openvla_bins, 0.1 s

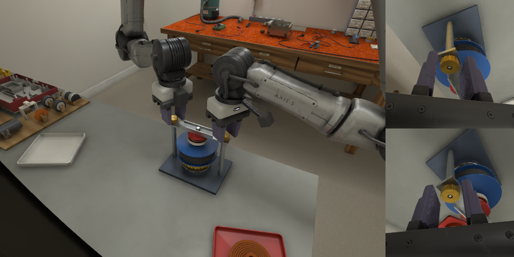R -55 -36 638, -3 80 60, 80 -34 49, 33. L 84 10 583, -2 79 61, -86 30 -42, 33. Base. Camera 531, 2 -79 -61

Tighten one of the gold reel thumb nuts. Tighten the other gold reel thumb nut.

128 128 128 130 95 104 89 128 128 128 129 96 103 90 128 128 128
